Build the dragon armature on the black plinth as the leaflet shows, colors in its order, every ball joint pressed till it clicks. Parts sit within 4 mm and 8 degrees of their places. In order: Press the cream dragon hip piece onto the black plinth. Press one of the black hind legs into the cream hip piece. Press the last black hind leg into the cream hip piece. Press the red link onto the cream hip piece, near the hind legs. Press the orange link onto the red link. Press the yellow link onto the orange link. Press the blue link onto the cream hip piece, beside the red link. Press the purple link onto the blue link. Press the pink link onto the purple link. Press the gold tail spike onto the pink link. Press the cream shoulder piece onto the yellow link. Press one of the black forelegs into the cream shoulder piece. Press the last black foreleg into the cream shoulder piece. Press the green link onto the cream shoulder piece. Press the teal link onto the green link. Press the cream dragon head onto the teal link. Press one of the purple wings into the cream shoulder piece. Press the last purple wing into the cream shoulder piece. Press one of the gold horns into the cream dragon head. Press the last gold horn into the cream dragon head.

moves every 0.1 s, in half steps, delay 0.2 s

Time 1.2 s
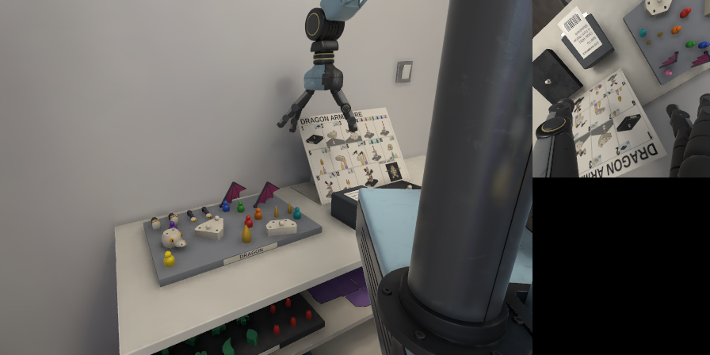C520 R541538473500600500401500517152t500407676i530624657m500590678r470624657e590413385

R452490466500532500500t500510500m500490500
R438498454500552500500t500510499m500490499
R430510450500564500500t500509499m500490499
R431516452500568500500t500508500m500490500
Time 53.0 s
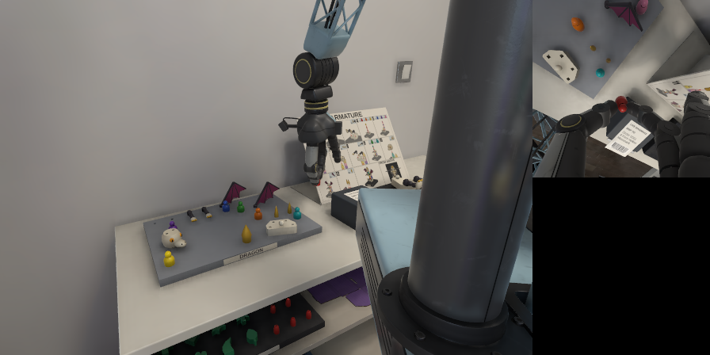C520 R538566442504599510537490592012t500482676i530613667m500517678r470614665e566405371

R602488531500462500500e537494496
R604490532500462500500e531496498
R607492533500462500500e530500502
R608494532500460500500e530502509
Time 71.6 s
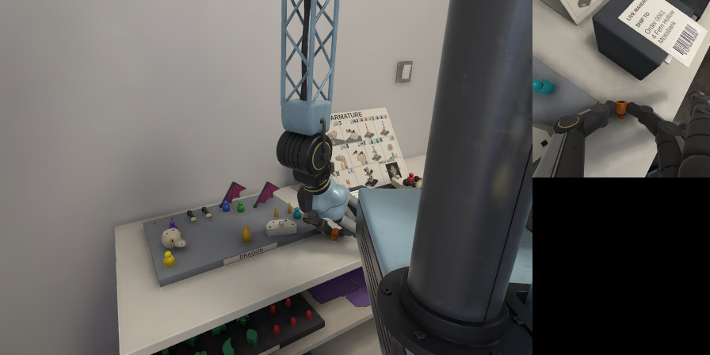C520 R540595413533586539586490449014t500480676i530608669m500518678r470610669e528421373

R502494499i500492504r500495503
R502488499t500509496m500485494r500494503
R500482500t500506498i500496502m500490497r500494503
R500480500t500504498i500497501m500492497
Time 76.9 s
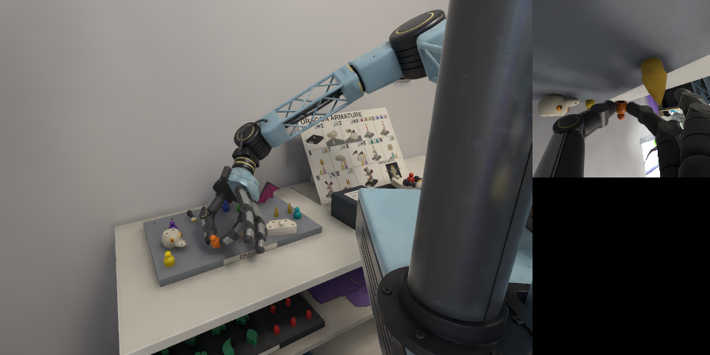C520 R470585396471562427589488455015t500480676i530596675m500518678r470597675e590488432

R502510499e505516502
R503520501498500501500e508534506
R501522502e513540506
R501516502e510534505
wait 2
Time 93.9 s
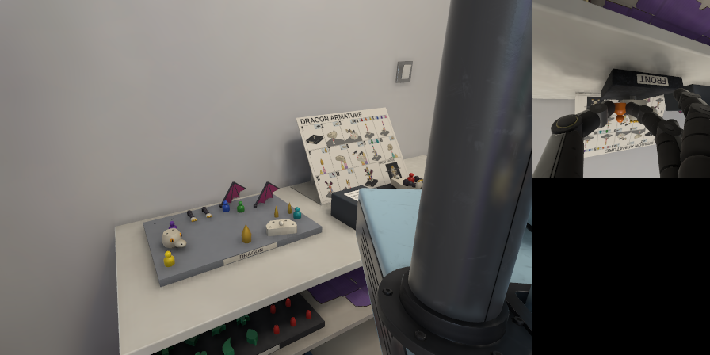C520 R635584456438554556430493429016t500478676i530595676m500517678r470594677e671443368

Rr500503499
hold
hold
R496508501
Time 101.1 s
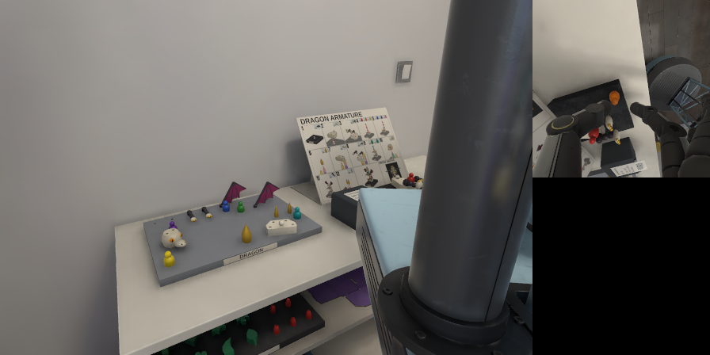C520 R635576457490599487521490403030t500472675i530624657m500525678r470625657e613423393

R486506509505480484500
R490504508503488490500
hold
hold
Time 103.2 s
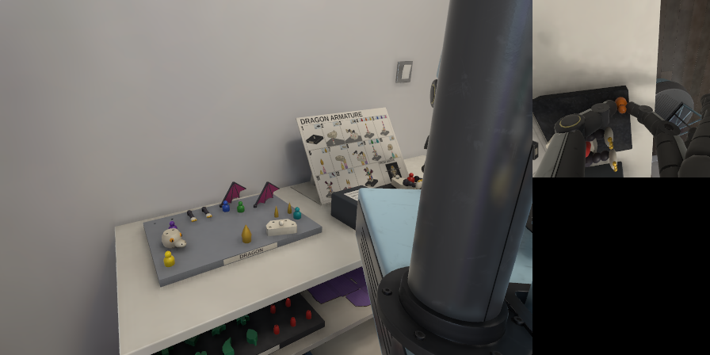C520 R632586458504599490534489407013t500481676i530623657m500517678r470624658e604426398

R498462501i500494505r500494505
R494436502500496500500i500494505m500491497e496464465
R485416505500490500500
R460410518500470500500
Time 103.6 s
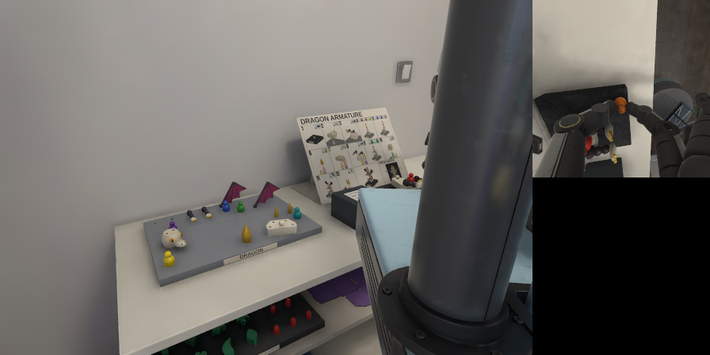C520 R632580458504599490534489407012t500481676i530617663m500516678r470617663e603422394

R430426530500450500500i500498501r500500499
R412456539498442501500
R416484538498446501500r500499500
R440510527498460501500
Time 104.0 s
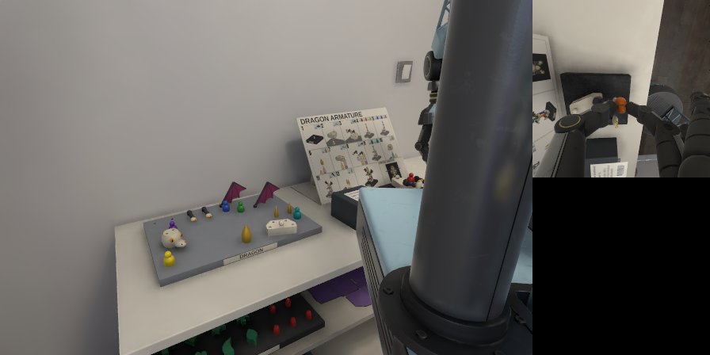C520 R622564462506599492556490418012t500481676i530613666m500516678r470614665e598415387

R467524516500478500500
R489522504501492502500
R498510501
hold
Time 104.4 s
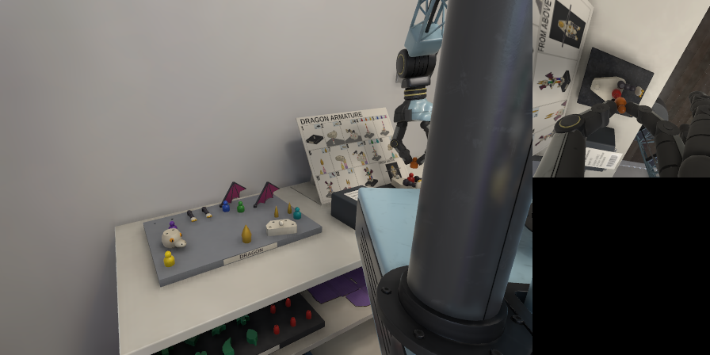C520 R611566466508599492574489433012t500481676i530613666m500516678r470614665e595417390

hold
hold
R500508500
R498516501i500501499r500501500
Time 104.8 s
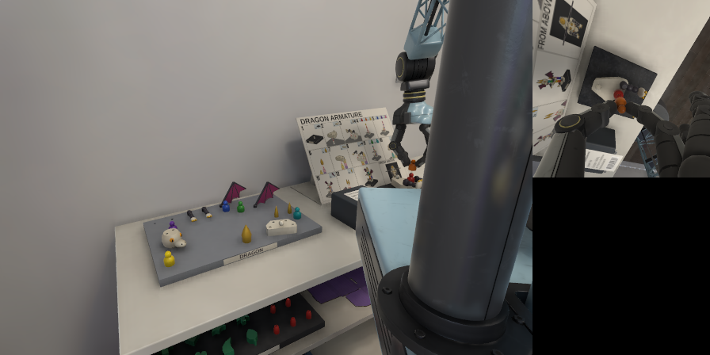C520 R611566466507599493574490434012t500481676i530613666m500516678r470614665e596417390

R498520501i500502499r500502499
R498520501e507510508
R499518498i500502499
R502518499
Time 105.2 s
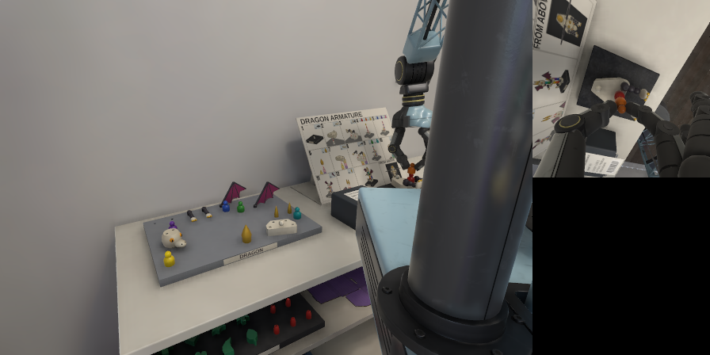C520 R611570467507599493574490434012t500481676i530615665m500516678r470615665e596419391

R500520500
R497522499
R497526499
R499530498
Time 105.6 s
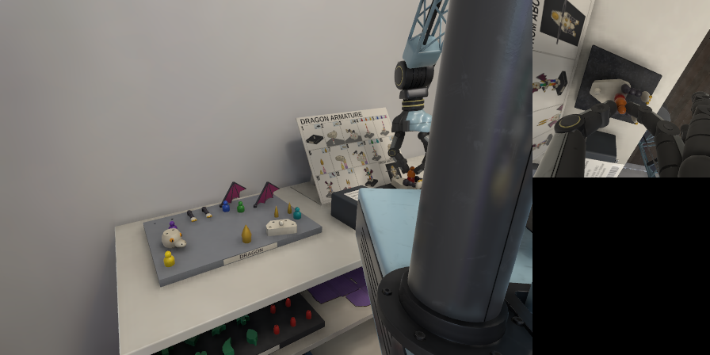C520 R611572467507599493574490433012t500481676i530616664m500516678r470615664e596420393

R499528498
hold
hold
R501516497
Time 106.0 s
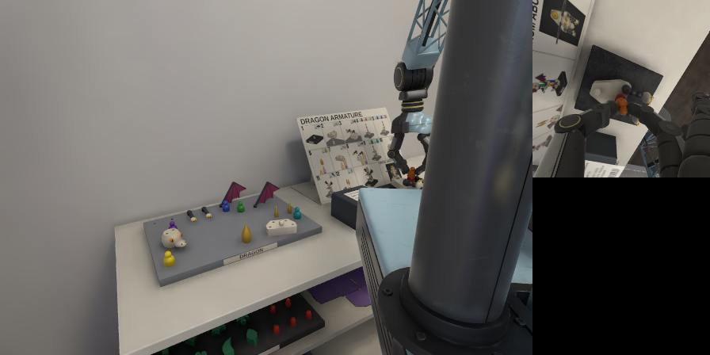C520 R611573467508599493574490433013t500482675i530616664m500518677r470615664e596421393

R501510497t500504499m500492498
R501508497t500501500m500497500
R499506498t500500499m500501500
R499504498t500499500
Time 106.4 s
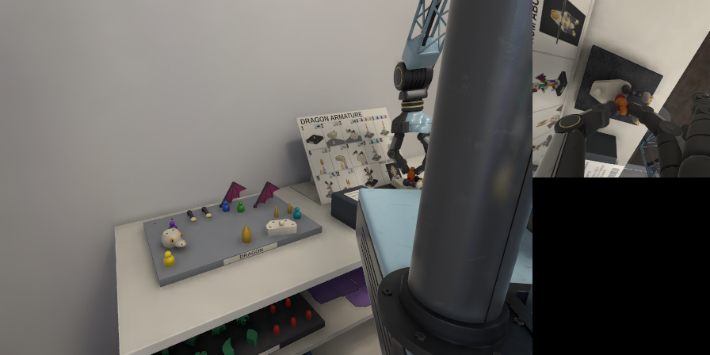C520 R611573467508599493574489434013t500482675i530616664m500518677r470615664e596420393

R499498498m500501500
R497486497t500499500m500501500
R489474493t500498500m500502500
R462470481500494500500t500494500i500501499m500506500r500502499
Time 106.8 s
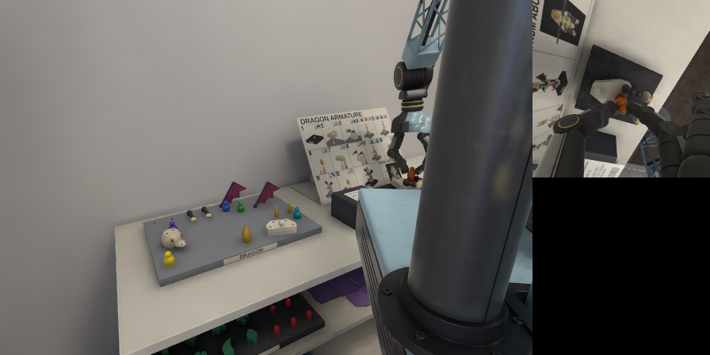C520 R611572467507599492574489434016t500480675i530616664m500519677r470615664e596420392

R431476467500488500500t500493500i500505496r500505496
R407484456500484500500i500506495m500504501r500506495
R397490453500480500500t500496501i500506495r500505496e461472467
R395494452500478500500r500503497e462476471
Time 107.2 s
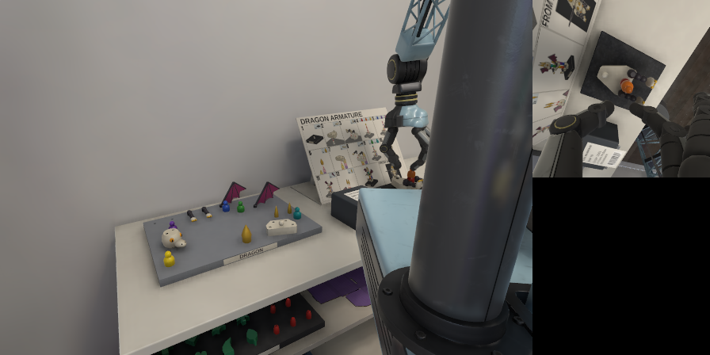C520 R599567461508599493578490439027t500474675i530620661m500525678r470618663e590414386

R394498450498476501500i500503498r500505496
R392500450498476501500
R395500452498474501500r500503497
R395500452500474500500
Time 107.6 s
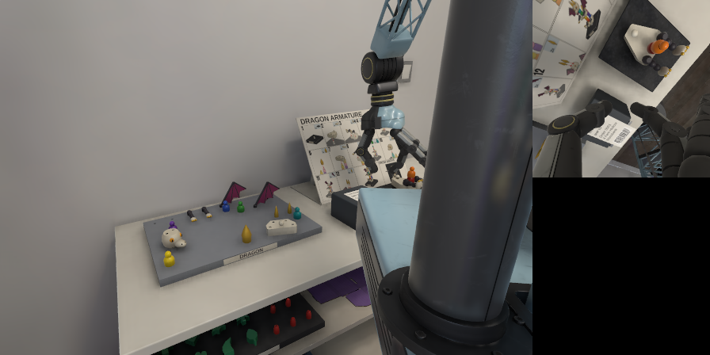C520 R578566450509599495587489452030t500472676i530624657m500526678r470623658e582409380

R395502452500474500500i500502498
R394502450500472500500
R394504450498472501500e466492482
R394504450499472503500
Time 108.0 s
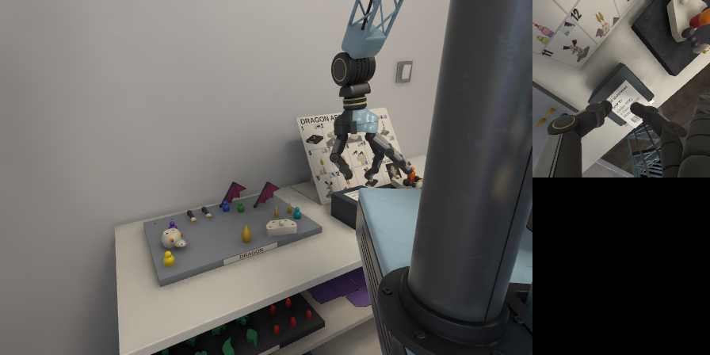C520 R557567440511599497594489469030t500472676i530623659m500526678r470624657e572407375

R395504452499472503500
R395504452500470500500
R395506452500470500500
R394506450500470500500
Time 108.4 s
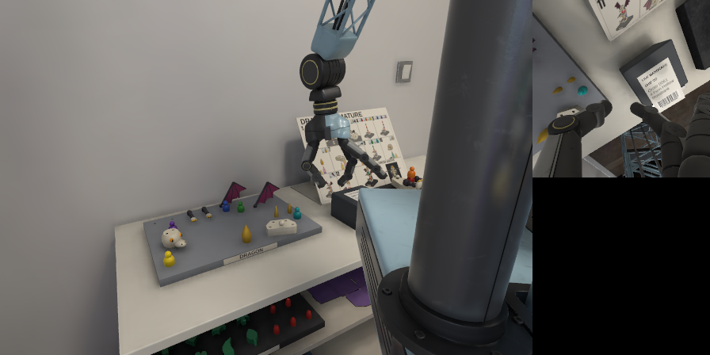C520 R536567430511599498599489489030t500472676i530623659m500526678r470625657e564406372

R396508451499472503500
R396508449499472503500e461508497
R395508452501470502500e459510497
R395508452500470500500e454512497
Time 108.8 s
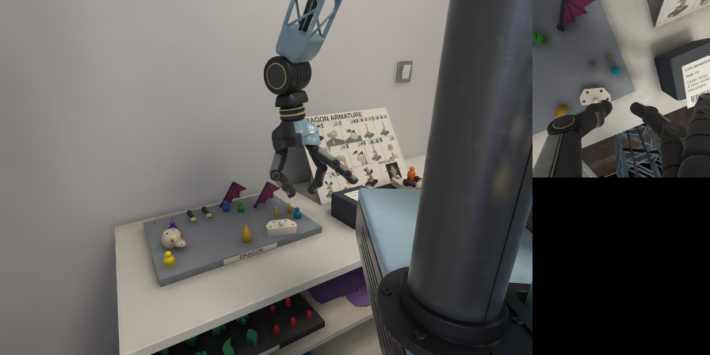C520 R515569420511599500599489509030t500472676i530623659m500526678r470625657e555407370

R395508452500472500500e450514496
R396510451500472500500
R396510451501472502500
R394510450499472503500
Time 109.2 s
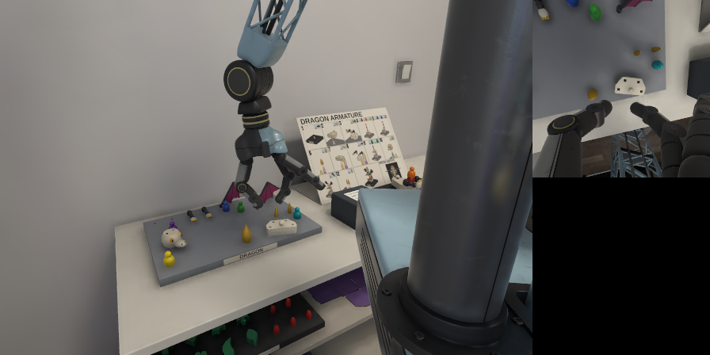C520 R494571410511599503595489529030t500472676i530623659m500526678r470625657e545410369

R395512452499474503500
R396514451500474500500
R396514451500476500500e442528499
R396516449501476502500e443532501
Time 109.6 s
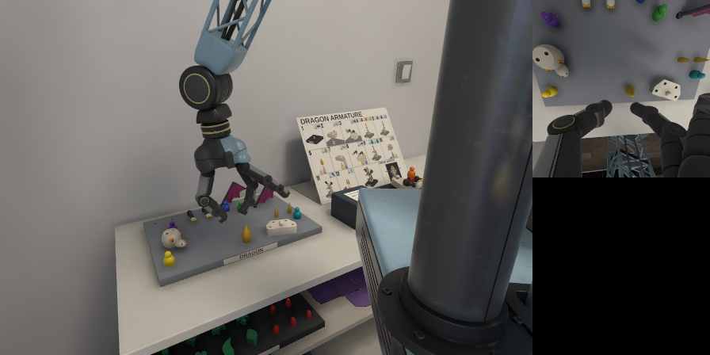C520 R473573399510599505588489547030t500472676i530623659m500526678r470625657e533415368

R399518452501478502500
R404520455501480502500
R414522458501484502500
R437524471501488502500
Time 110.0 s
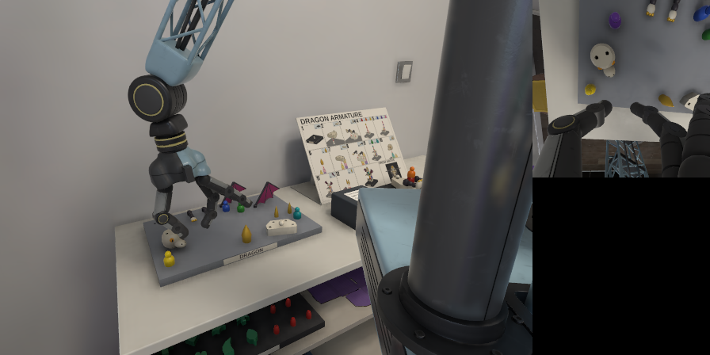C520 R452577389509599506579489560030t500472676i530623659m500526678r470625657e521422367

R460520482
R482512491
R495504498500498500500
hold
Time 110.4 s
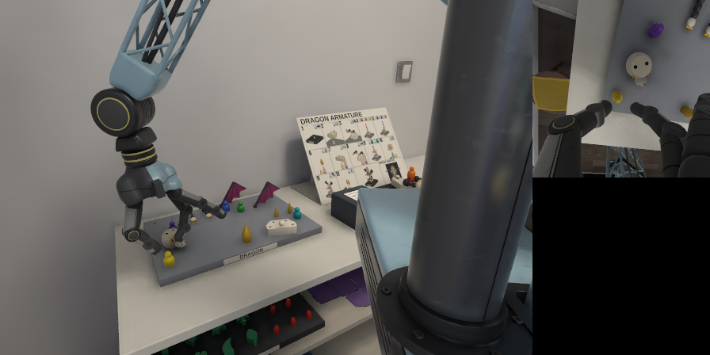C520 R443581385508599507576489564030t500472676i530623659m500526678r470625657e514426366

hold
hold
hold
R502512499
R504524499
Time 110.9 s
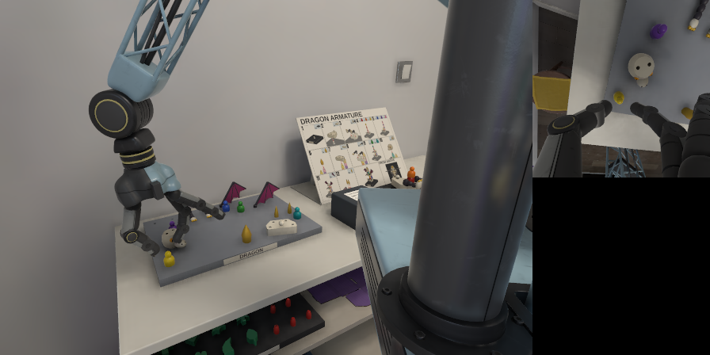C520 R443581385509599507575489565030t500472676i530623659m500526678r470625657e514427366

R504532499
R503530501t500502500i500502498m500498500
R503524501t500506500m500495500e494516513
R500520500m500495500e496512512
